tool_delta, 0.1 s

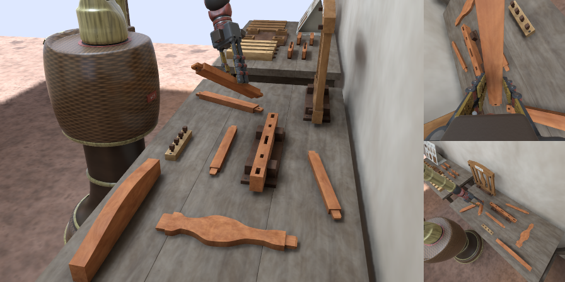R 71 399 1159, 20 81 -55, -69 52 51, 39. Base. Camera 553, -1 47 88, 100 2 0

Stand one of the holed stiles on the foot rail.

R504477502518504476462 B500500500
